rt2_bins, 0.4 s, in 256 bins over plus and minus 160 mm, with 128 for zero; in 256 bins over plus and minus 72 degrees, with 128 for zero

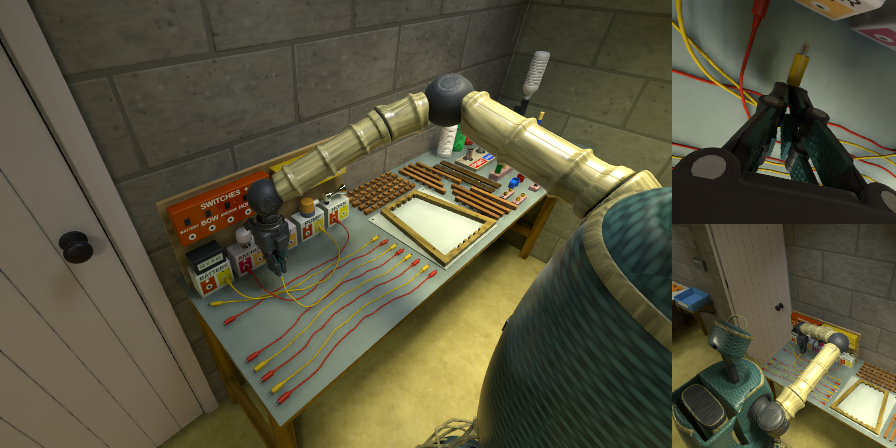R 734 193 71, -3 0 -100, 18 -98 0, 5. Camera 100 458 762, 63 -46 -63, -59 -81 1

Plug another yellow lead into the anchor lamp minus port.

0 139 127 109 127 128 121 255
